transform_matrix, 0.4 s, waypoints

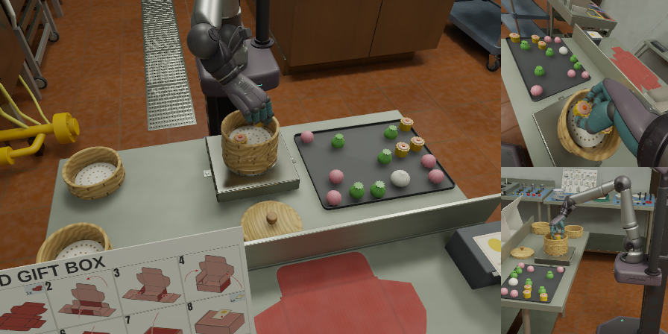R 514 10 155, -14 20 -97, 82 58 0, 17, tips 15 24 124, 15 68 125, 7 44 68, -10 42 60, -22 40 54. Base. Camera 1258 -171 775, -68 14 -72, 21 98 0
matrix: -0.560 0.816 -0.142 0.514 0.791 0.578 0.202 0.010 0.247 0.000 -0.969 0.155; gripper: 0.017; thumb: 0.015 0.024 0.124; index: 0.015 0.068 0.125; middle: 0.007 0.044 0.068; ring: -0.010 0.042 0.060; little: -0.022 0.040 0.054
base: 0.000 0.000 0.000

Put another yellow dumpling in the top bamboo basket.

matrix: -0.559 0.817 -0.140 0.514 0.793 0.576 0.198 0.010 0.243 0.000 -0.970 0.125; gripper: 0.002; thumb: 0.016 0.028 0.123; index: 0.016 0.064 0.124; ring: -0.010 0.040 0.061; little: -0.021 0.040 0.055
